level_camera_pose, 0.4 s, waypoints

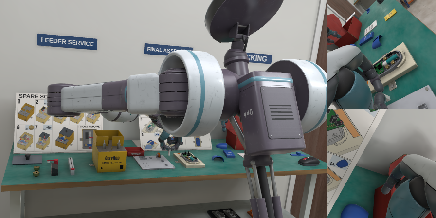R 391 439 1898, 20 98 -3, 14 0 99, 40, tips 21 16 153, 21 100 155, 9 54 93. L 75 498 1559, -4 98 17, -90 4 -44, 0, tips 24 -46 133, 28 -69 136, 9 -53 88. Base. Camera 563, 2 19 98, 100 -9 0
R598610725520598497514500599040t500500500i500500500m500500500 L519625640496598517410504456000t500500500i500500500m500500500 B500500500

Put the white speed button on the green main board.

R598610725520598497514500599041t500501500i500499500m500500499 L538624649496598517410504456000t501495498i501504498m500500494
